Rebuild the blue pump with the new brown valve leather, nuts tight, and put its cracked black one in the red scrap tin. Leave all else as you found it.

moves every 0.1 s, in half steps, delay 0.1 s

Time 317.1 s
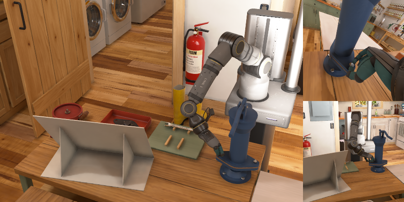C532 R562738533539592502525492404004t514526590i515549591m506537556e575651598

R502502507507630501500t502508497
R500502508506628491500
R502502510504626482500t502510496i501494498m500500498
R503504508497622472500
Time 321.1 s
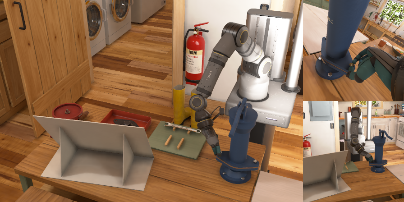C532 R562738533536593490490493401004t514526590i515548591m505537553e579643603

R502504510503624480500e560460513
R503504508498622470500t502509496m500501499e575470486
R504504507491620466500
R504504504488602472500
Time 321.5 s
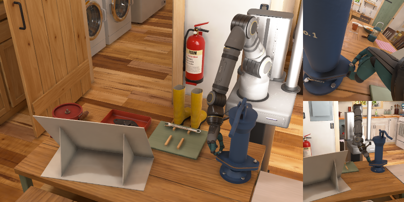C532 R561738534532589468432499427004t514526590i515548591m505538553e588636607

R504502501490570482500
R500500500494538492500
R499500499
R499500499499508499500t501504498i501497498
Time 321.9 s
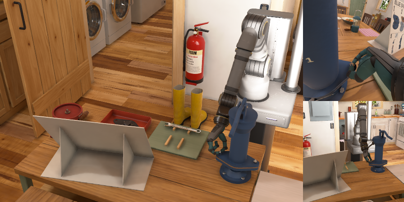C532 R562739534526584453410504456004t515528590i515549591m505538552e597634604

Rt499500500i500499500
R500498497499504499500t500499500i500501500
R500498497499504499500t500498500i500502500
Rt500498500i499503500
